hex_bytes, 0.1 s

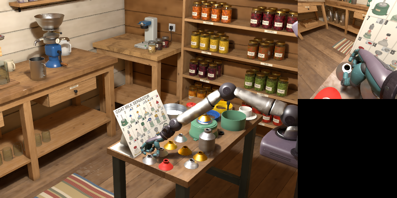R 3 1148 1861, -19 86 -47, -93 0 37, 25, tips 16 20 106, 17 75 107, 6 44 74, -10 40 66, -21 39 59. Base. Camera 1178, 0 39 92, 100 0 0

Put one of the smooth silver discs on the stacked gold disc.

801805803800800800E938068268008067D7807800800800800800800800800800800800800
